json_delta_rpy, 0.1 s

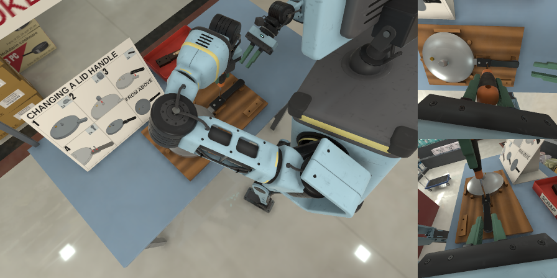R 380 -102 127, 13 83 -54, 99 -15 0, 20. L 400 41 194, 0 1 -100, -38 -93 0, 33. Base. Camera 147 487 952, 20 -29 -94, -83 -56 0

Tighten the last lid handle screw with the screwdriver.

{"left": {"position": {"x": -0.4, "y": 0.5, "z": 0.2}, "rotation": {"roll": 0.1, "pitch": -0.2, "yaw": 12.6}, "grip": 0.00}}
